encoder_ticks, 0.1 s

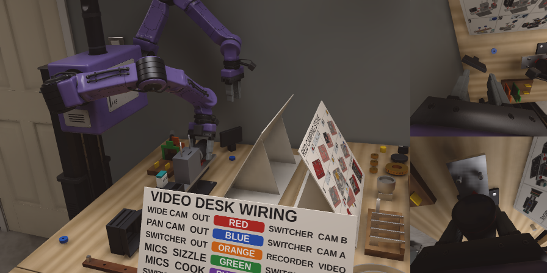R joints 103 -16 57 80 82 95 -32, 382 66 104, 0 -38 -93, 100 0 0, 60. L joints 164 21 -7 118 140 53 -25, 430 340 252, 0 0 -100, -29 -96 0, 39. Torso joints 808. Base. Camera 986 -1230 755, -38 85 -37, 92 38 -8
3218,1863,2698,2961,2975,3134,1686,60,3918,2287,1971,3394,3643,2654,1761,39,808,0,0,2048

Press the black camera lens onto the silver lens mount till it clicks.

3220,1864,2698,2963,2977,3134,1686,50,3918,2286,1972,3394,3643,2654,1762,39,808,0,0,2048
